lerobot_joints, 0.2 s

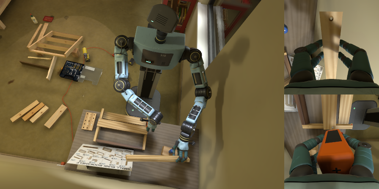R joints 63 -3 -74 60 -122 93 59, 494 43 233, 0 -5 -100, -100 0 0, 35, tips 19 -21 128, 19 30 130, -19 -1 121, -19 -12 127. L joints 44 33 -40 82 27 -54 -133, 703 236 331, 79 -6 -61, 60 28 75, 30, tips 19 22 130, 19 -25 130, -19 -25 131, -19 22 130. Torso joints 891. Base. Camera 795 -77 1441, -41 2 -91, -13 99 8
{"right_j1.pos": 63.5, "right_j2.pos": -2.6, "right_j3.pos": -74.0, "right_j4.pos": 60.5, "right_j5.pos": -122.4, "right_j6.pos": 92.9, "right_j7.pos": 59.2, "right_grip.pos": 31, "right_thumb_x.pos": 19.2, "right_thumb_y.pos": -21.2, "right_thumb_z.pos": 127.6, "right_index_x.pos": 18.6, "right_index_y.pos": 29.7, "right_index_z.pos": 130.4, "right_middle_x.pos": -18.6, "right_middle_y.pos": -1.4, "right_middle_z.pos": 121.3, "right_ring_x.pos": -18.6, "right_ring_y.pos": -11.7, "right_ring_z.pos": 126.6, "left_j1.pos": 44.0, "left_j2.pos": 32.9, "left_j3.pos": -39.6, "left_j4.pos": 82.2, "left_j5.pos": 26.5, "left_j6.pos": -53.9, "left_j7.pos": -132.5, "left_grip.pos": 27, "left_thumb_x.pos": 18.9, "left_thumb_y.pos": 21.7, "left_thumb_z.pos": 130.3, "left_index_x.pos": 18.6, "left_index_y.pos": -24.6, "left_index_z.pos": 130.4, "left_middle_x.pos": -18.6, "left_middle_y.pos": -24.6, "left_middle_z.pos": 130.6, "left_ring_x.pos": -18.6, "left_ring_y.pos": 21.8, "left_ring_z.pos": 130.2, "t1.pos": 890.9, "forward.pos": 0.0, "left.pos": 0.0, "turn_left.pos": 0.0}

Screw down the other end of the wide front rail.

{"right_j1.pos": 62.5, "right_j2.pos": -2.8, "right_j3.pos": -74.5, "right_j4.pos": 58.8, "right_j5.pos": -122.9, "right_j6.pos": 91.3, "right_j7.pos": 59.2, "right_grip.pos": 17, "right_thumb_x.pos": 18.4, "right_thumb_y.pos": 15.6, "right_thumb_z.pos": 106.1, "right_index_x.pos": 18.6, "right_index_y.pos": -29.6, "right_index_z.pos": 84.1, "right_middle_x.pos": -18.6, "right_middle_y.pos": -26.8, "right_middle_z.pos": 96.6, "right_ring_x.pos": -18.6, "right_ring_y.pos": 29.0, "right_ring_z.pos": 89.4, "left_j1.pos": 44.2, "left_j2.pos": 32.7, "left_j3.pos": -39.5, "left_j4.pos": 81.7, "left_j5.pos": 26.9, "left_j6.pos": -53.6, "left_j7.pos": -132.7, "left_grip.pos": 14, "left_thumb_x.pos": 18.9, "left_thumb_y.pos": -17.3, "left_thumb_z.pos": 108.3, "left_index_x.pos": 18.6, "left_index_y.pos": 30.9, "left_index_z.pos": 78.7, "left_middle_x.pos": -18.6, "left_middle_y.pos": 30.3, "left_middle_z.pos": 76.6, "left_ring_x.pos": -18.6, "left_ring_y.pos": -30.6, "left_ring_z.pos": 83.5, "t1.pos": 889.9, "forward.pos": 0.0, "left.pos": 0.0, "turn_left.pos": 0.0}
